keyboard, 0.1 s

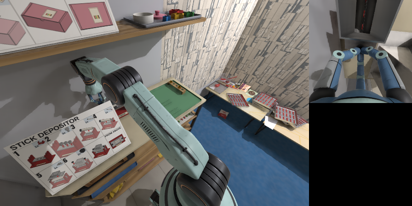R -354 531 521, 2 100 0, 22 0 -98, 3, tips 0 -9 146, 9 5 146, -8 5 146. Base. Camera 1542, 0 73 69, 100 0 0

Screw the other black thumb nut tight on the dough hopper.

> e13
